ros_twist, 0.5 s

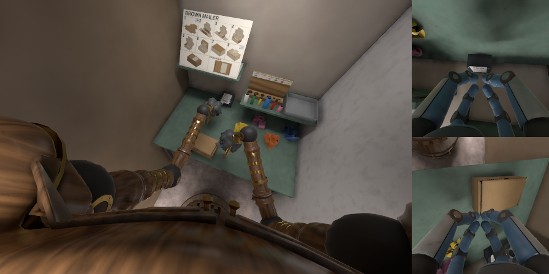R 519 -20 156, 23 37 -90, 85 38 37, 12, tips 0 -16 179, 16 0 179, 0 16 179, -16 0 179. L 850 52 150, 76 -25 -59, -23 75 -62, 20, tips 0 19 179, 20 0 179, 0 -20 179, -20 0 179. Base. Head 10 60. Camera 100 12 958, 49 9 -87, 18 -98 0

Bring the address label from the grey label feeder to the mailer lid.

right_twist: {linear: {x: 0.001, y: -0.002, z: 0.000}, angular: {x: 0.00, y: 0.00, z: 0.00}}
right_gripper: {position: 0.012}
right_thumb: {thumb_x: 0.000, thumb_y: 0.000, thumb_z: 0.000}
right_index: {index_x: 0.000, index_y: 0.000, index_z: 0.000}
right_middle: {middle_x: 0.000, middle_y: 0.000, middle_z: 0.000}
right_ring: {ring_x: 0.000, ring_y: 0.000, ring_z: 0.000}
left_twist: {linear: {x: 0.101, y: -0.059, z: -0.098}, angular: {x: 0.07, y: -0.28, z: 0.12}}
left_gripper: {position: 0.020}
left_thumb: {thumb_x: 0.000, thumb_y: 0.000, thumb_z: 0.000}
left_index: {index_x: 0.000, index_y: 0.000, index_z: 0.000}
left_middle: {middle_x: 0.000, middle_y: 0.000, middle_z: 0.000}
left_ring: {ring_x: 0.000, ring_y: 0.000, ring_z: 0.000}
cmd_vel: {linear: {x: 0.000, y: 0.000}, angular: {z: 0.000}}
head: {pan: 0.00, tilt: 0.00}
